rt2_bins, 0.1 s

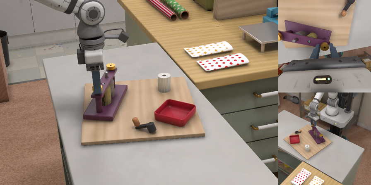R 527 33 117, 1 0 -100, -20 -98 0, 34. Camera 299 -1129 708, 26 85 -47, 95 -31 -4

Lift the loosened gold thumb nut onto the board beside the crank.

0 128 128 128 128 128 108 159
